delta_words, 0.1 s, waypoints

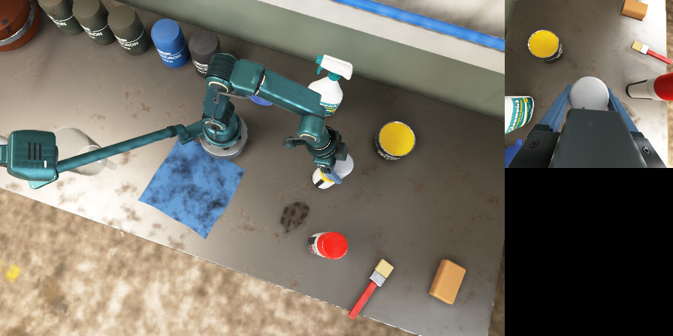R 230 824 182, 47 87 -14, -29 0 -96, 61. Camera 1913, 1 98 21, 100 -1 0

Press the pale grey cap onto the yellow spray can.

R down 28 cw 1 close 6
